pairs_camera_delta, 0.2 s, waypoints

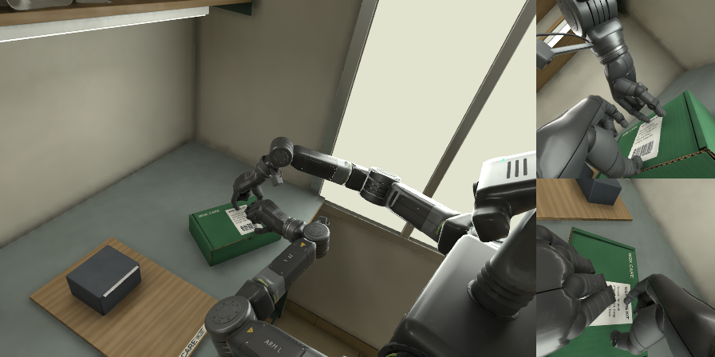R -66 90 1029, 0 79 61, -100 3 -3, 30, tips 15 16 124, 15 78 126, 6 43 74, -10 40 66, -22 39 59. L -47 120 966, -68 31 66, 43 90 2, 34, tips 15 -10 123, 15 -74 126, 7 -43 74, -10 -40 66, -22 -39 60. Base. Camera 1621, 14 -80 -58

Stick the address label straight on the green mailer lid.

R: position x=+1 y=+8 z=+6 rotation rx=+0.0 ry=+0.9 rz=-1.2 grip=+5 thumb thumb_x=+0 thumb_y=+0 thumb_z=+0 index index_x=+0 index_y=+9 index_z=+0 middle middle_x=+0 middle_y=+0 middle_z=+0 ring ring_x=+0 ring_y=+1 ring_z=+1 little little_x=+0 little_y=+0 little_z=+0 | L: position x=-4 y=-2 z=+2 rotation rx=-0.1 ry=-0.1 rz=+0.0 grip=-1 thumb thumb_x=+0 thumb_y=-1 thumb_z=+1 index index_x=+0 index_y=+0 index_z=+0 middle middle_x=+0 middle_y=+0 middle_z=+0 ring ring_x=+0 ring_y=+0 ring_z=+0 little little_x=+0 little_y=+0 little_z=+0 | base forward=+0 left=+0 turn_left=+0.0
